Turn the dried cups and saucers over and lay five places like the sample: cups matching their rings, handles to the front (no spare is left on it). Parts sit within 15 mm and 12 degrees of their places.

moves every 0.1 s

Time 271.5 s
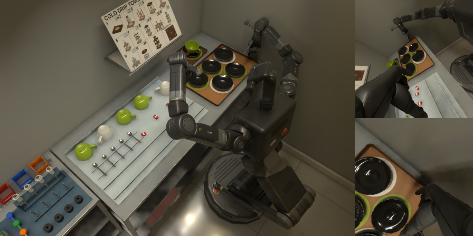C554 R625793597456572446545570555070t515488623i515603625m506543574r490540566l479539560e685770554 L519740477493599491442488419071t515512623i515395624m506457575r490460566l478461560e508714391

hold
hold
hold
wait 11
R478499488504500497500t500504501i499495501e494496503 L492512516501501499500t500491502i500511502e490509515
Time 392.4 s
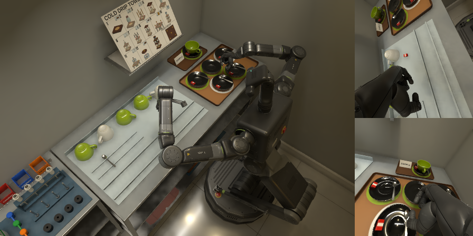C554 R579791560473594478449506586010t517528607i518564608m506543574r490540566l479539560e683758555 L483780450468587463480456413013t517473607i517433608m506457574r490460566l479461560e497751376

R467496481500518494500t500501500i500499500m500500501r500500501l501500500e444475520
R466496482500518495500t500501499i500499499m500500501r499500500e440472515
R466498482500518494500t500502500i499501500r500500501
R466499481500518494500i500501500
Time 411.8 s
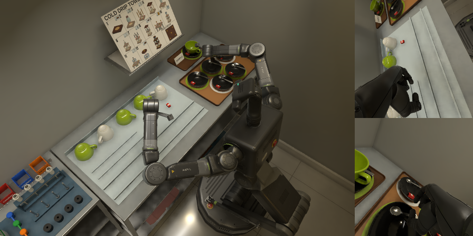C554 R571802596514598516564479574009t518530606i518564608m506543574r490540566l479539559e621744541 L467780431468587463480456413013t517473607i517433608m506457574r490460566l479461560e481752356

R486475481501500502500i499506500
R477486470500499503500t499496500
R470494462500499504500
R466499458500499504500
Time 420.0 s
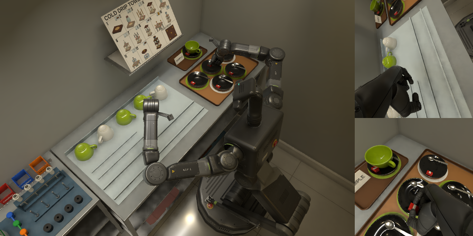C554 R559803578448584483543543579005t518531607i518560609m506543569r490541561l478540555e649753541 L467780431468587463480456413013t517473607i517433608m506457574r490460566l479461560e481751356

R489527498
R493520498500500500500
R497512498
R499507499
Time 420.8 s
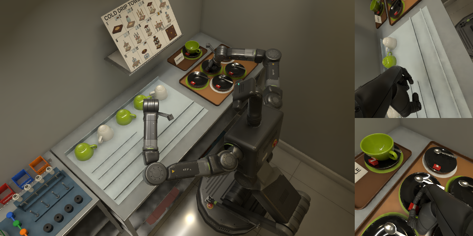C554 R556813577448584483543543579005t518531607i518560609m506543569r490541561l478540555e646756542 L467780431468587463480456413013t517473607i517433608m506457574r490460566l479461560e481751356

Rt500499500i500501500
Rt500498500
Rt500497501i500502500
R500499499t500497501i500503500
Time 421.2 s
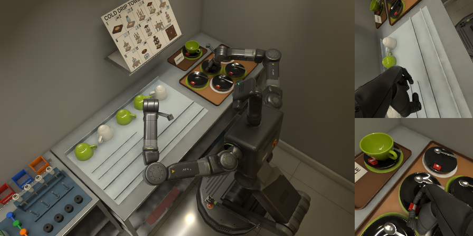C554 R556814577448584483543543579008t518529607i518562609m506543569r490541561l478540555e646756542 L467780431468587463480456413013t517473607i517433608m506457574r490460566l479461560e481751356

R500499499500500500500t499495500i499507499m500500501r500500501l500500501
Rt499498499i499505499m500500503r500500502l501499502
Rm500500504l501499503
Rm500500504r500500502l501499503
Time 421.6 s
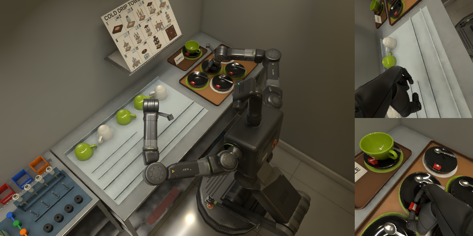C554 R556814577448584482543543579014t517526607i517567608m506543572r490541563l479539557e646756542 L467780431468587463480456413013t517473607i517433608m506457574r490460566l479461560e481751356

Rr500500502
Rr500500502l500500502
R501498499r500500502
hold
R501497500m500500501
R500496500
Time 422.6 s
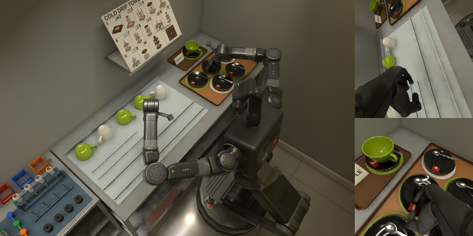C554 R556810578448584482543543579014t517527607i517567608m506543574r490541566l478539560e646755542 L467780431468587463480456413013t517473607i517433608m506457574r490460566l479461560e481752356

R501466499500500499500t501503500i501496500
R499467496501500496500t500502499i500497499m500500499
R496473493502500493500t500503499i500497498m500500497r500500498l500500498
R493484488503499488500t500499500i500499500m500501500r500499500l501500500
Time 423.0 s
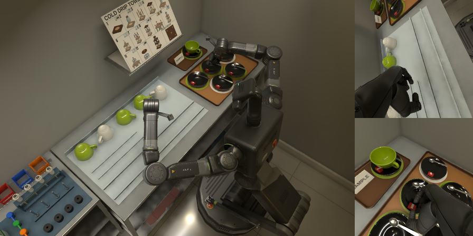C554 R556798577452586484545540580010t517529606i518564607m506543573r490541565l478539559e643750542 L467780431468587463480456413013t517473607i517433608m506457574r490460566l479461560e481752356

R490493485504499485500t500501500i500498500m500500499r500500499l501500499
R489498483506499483500i500498500m500500498r500500498l500500498
R490499483506499482500t500499500i500499500m500500501r500500501l500500501
R490499482505499482500t500501500i500501500e461484496
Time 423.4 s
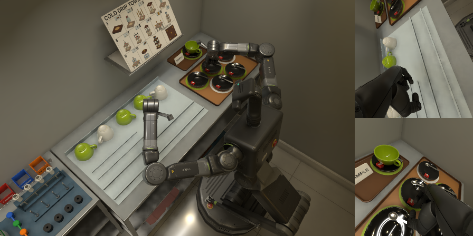C554 R552796570474596490551522583008t517529606i518563607m506543572r490540564l479539558e630745542 L467780431468587463480456413013t517473607i517433608m506457574r490460566l479461560e481752356

R490499483505500482500
R490499482506500482500
R490500483505499483500
R492500487504499486500
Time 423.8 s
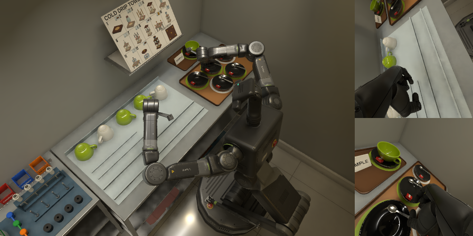C554 R549797563500600498554502584008t517530606i518564608m506543574r490540566l479539560e614739538 L467780431468587463480456413013t517473607i517433608m506457574r490460566l479461560e481752356

R495500491503500491500
R498499495501500496500
hold
hold
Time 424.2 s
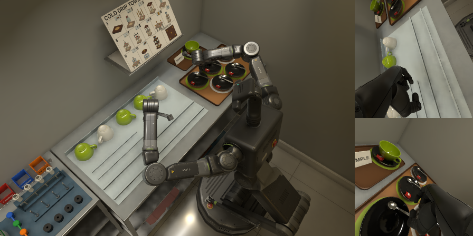C554 R548797561508600501553495584008t517531606i518564608m506543574r490540566l479539560e609739537 L467780430468587463480456413013t517473607i517433608m506457574r490460566l479461560e481752356

R501500500500500500500
hold
R501499500
hold
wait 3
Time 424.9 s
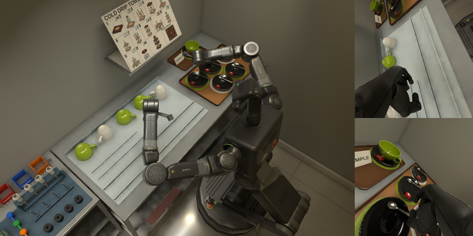C554 R548797561508600501553495584008t517531606i518564608m506543574r490540566l479539560e609739537 L467780430468587463480456413013t517473607i517433608m506457574r490460566l479461560e481752356

R502500500
hold
hold
hold
R500513501500499500500
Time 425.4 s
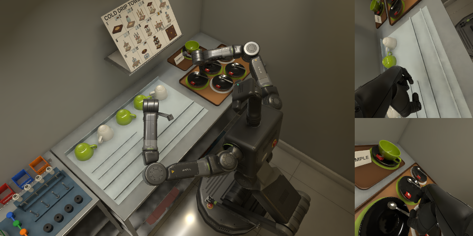C554 R548797561508600501553495584008t517531606i518564608m506543574r490540566l479539560e609739537 L467780431468587463480456413013t517473607i517433608m506457574r490460566l479461560e481752356

R500528503500498500500
R500535504501498500500
R500531503501498500500
R500522501
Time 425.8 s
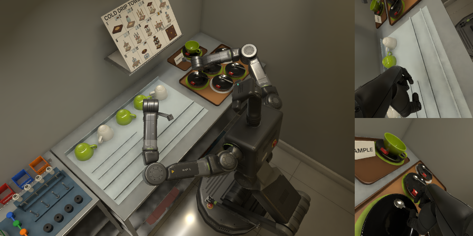C554 R547810563509600502551494586008t517531606i518564608m506543574r490540566l479539560e608745538 L467780431468587463480456413013t517473607i517433608m506457574r490460566l479461560e481752356

R501514500t500502500i500497500
R501510499t500505500i500495500
R501508499
Ri500495500
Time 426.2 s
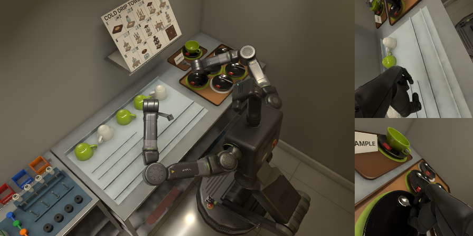C554 R547815563509600502551494586003t517534606i518560608m506543574r490540566l479539560e607747539 L467780430468587463480456413013t517473607i517433608m506457574r490460566l479461560e481752356

Ri501495500
Rt500501500
Rt501501500i501495499
Rt500502500i500495499
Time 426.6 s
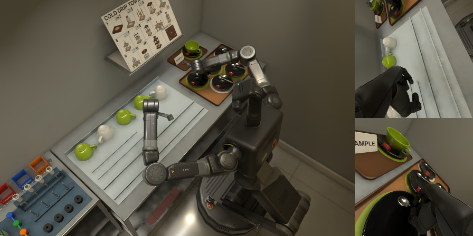C554 R548815563509600502551494586000t517536606i519557608m506543574r490540566l479539560e607747539 L467780430468587463480456413013t517473607i517433608m506457574r490460566l479461560e481752356

Rt500503500i500495500
Rt500503500i501496500
R501500499t500499499i500499499
R501494500t500500499i500498498m500500498r500500498l500500498
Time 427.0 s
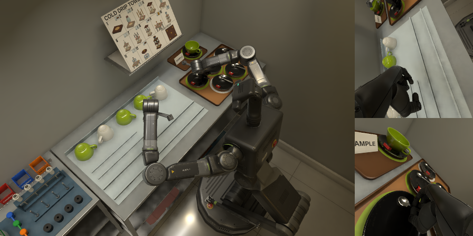C554 R547815563508600502551494586000t517537607i519554608m506543574r490540566l479539560e607747539 L467780430468587463480456413013t517473607i517433608m506457574r490460566l479461560e481752356

R501485500m500500497r500500497
R501472500t500502499i500498499m500500497l501500497
R501463499m500500497r500500497
R500463499502502500500m500500497r500501498l500501498
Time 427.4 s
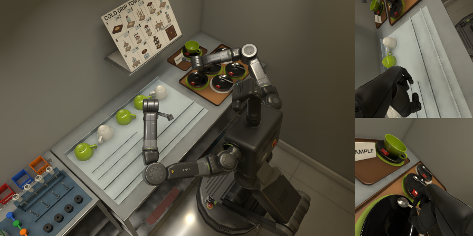C554 R547806563509600502551494586000t517537606i519552607m506544571r490540563l479539557e608743538 L467780431468587463480456413013t517473607i517433608m506457574r490460566l479461560e481752356

R499469499504505499500i500499500r500501498
R497480498508508497500l500501499e483490492
R496489498511510497500e476489488
R496496498510509497500t501503499e479491489
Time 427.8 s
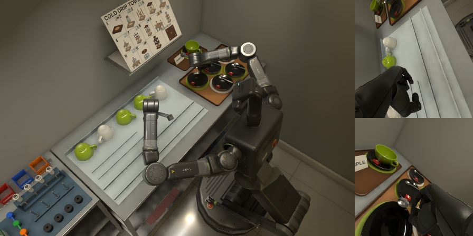C554 R546797563512599511559484579000t517537606i519552607m507544568r490541561l479540555e603738535 L467780431468587463480456413013t517473607i517433608m506457574r490460566l479461560e481752356

R498498499507507498500e485495492
R500498500503504499500
R501499500
hold
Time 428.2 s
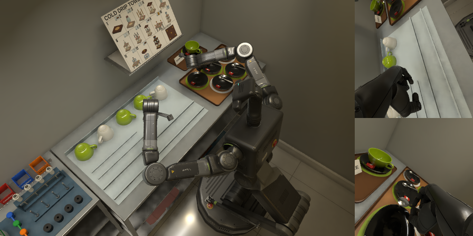C554 R545796563515598516564478574000t517537606i519552607m507544568r490541561l479540555e599737533 L467780430468587463480456413013t517473607i517433608m506457574r490460566l479461560e481751356

hold
hold
R501513501
R501527503
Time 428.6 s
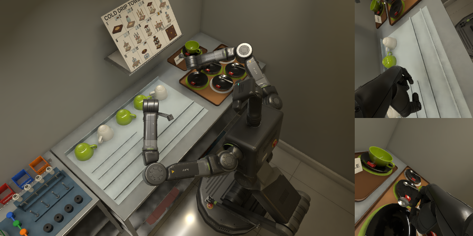C554 R545800563515598516564478574000t517537606i519552607m507544568r490541561l479540555e599738533 L467780430468587463480456413013t517473607i517433608m506457574r490460566l479461560e481751356

R501534504
R500530504500500501500
R500522502
R501514501
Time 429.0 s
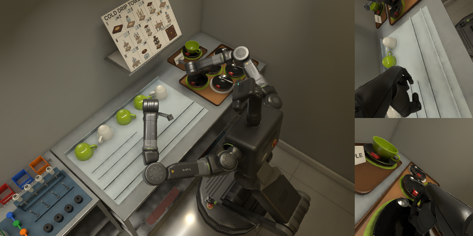C554 R545812565514598516564479574000t517537606i519552607m507544568r490541561l479540555e597744534 L467780431468587463480456413013t517473607i517433608m506457574r490460566l479461560e481751356

R501508500
R501506500
R501504500
R501503500
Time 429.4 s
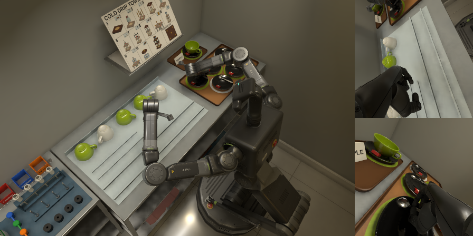C554 R545814565514598516564479574000t518537606i519552607m507544568r490541561l479540555e596746535 L467780430468587463480456413013t517473607i517433608m506457574r490460566l479461560e481751356

R501502499
Rt500502499i500499500
Rt500501500
Rt500499500i500501500
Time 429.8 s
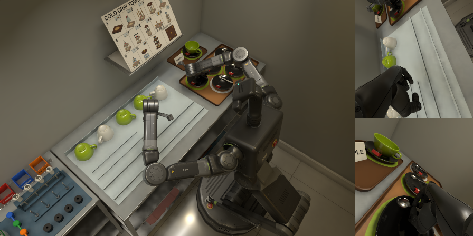C554 R545815565514598516564479574000t518537606i519553607m507544568r490541561l479540555e596746535 L467780430468587463480456413013t517473607i517433608m506457574r490460566l479461560e481751356

Rt500498500
Rt500497500i500502500
hold
Rt500497500i499503500
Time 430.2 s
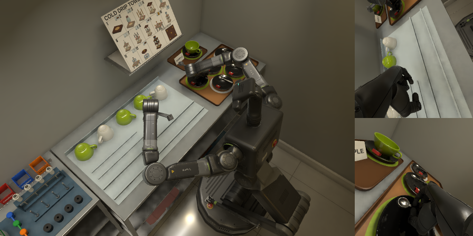C554 R545815565514598516564479574000t517534606i519555607m506544568r490541561l479540555e596746535 L467780431468587463480456413013t517473607i517433608m506457574r490460566l479461560e481751356

Rt500495501i499508500m500500502r500500502l500500501
Rt500497500m500499503l500500502
Rm500499503
R501498500i499502501m500500502r500500502l500500502
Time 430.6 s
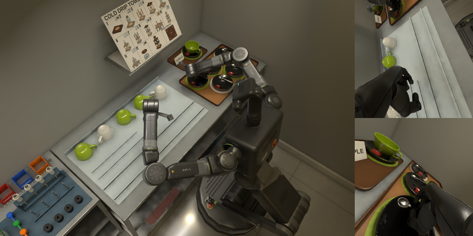C554 R545815565514598516564479574006t517531606i518562607m507543571r490541563l478540557e596746535 L467780430468587463480456413013t517473607i517433608m506457574r490460566l479461560e481751356

R501497500m500501503
R501494500m500500502r500500502
R501489500m500500502l500499501
R501482500r500499501
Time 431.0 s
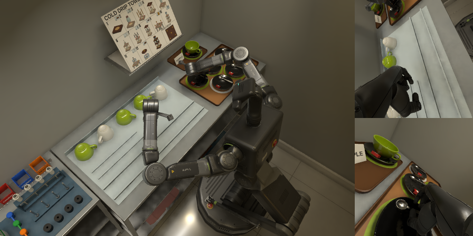C554 R545812565514598516564479574007t517531606i518563608m507543574r490541565l478540559e597745534 L467780431468587463480456413013t517473607i517433608m506457574r490460566l479461560e481751356

R501471499r500499501
R501461499l501500501
R501452500
R502450500e504476492
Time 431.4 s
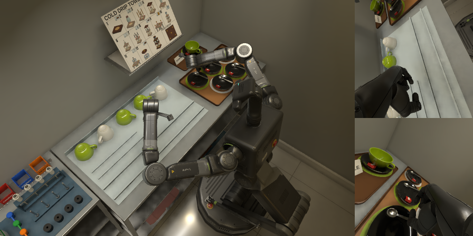C554 R545795565514598516564479574007t517531606i518563608m507543574r490540566l479539560e599738533 L467780430468587463480456413013t517473607i517433608m506457574r490460566l479461560e481751356

R501458500
R501471499
R501486500
R501494500
